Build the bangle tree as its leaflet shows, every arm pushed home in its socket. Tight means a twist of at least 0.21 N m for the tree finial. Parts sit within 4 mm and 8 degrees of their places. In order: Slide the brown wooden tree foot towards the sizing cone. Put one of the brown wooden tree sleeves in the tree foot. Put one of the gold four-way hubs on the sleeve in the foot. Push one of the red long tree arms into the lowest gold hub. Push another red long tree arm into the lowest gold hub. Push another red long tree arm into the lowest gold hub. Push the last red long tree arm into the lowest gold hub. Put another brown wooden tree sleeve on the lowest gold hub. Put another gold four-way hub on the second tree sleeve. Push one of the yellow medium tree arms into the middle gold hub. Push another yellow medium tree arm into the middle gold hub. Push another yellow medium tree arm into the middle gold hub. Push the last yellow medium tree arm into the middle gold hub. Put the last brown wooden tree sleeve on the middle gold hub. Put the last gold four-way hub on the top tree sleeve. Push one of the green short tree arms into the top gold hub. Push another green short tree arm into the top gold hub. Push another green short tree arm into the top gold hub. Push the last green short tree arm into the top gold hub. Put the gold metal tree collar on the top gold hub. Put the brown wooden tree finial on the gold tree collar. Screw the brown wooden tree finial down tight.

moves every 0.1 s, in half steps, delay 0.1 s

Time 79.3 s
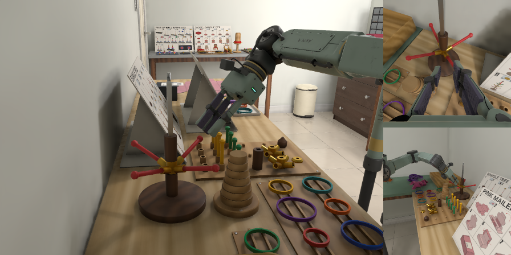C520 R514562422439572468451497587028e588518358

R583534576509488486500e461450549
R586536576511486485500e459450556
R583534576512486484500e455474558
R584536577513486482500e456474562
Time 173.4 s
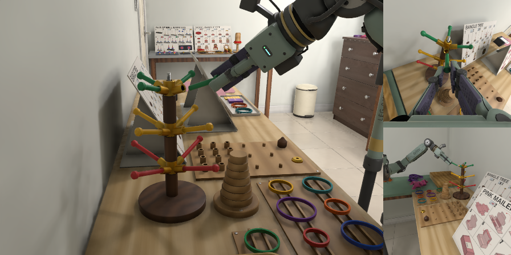C520 R514528388438558552548475584015e624544340

R496500501
R500500500501500501500
hold
R500500500
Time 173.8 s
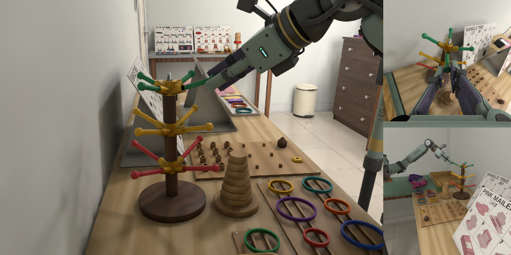C520 R512528389436557552548476585015e623545340

hold
R499500501
R494504505
R488506508
R487506509
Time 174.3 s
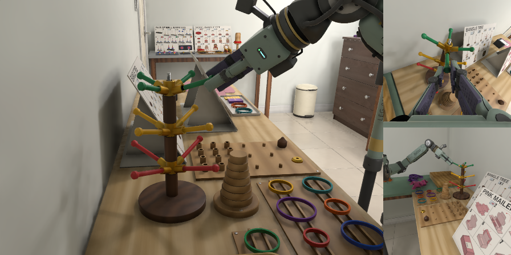C520 R512528389436557552548476584015e623545340

R485506511
R482508513
R482510516500498500500
R484508515
